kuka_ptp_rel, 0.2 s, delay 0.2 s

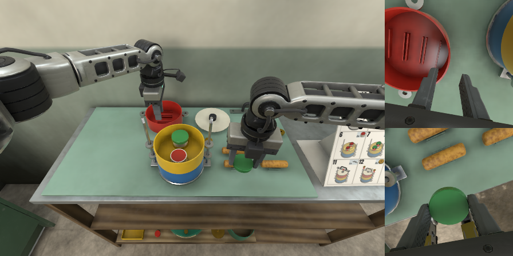R joints 82 43 -93 118 -99 86 -96, 371 -138 128, 0 0 -100, -16 -99 0, 53. L joints 86 15 -96 53 -89 82 -52, 577 118 124, 0 0 -100, -100 0 0, 32. Torso joints 464. Base. Head 0 46. Camera 120 0 518, 69 0 -72, 0 -100 0

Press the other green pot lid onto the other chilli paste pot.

R: PTP_REL {A1 2.13, A2 -8.87, A3 1.03, A4 -5.93, A5 2.65, A6 1.27, A7 -3.34}
R: GRIP(43.3)
L: PTP_REL {A1 0.01, A2 0.01, A3 -0.01, A4 0.07, A5 -0.01, A6 0.00, A7 0.06}
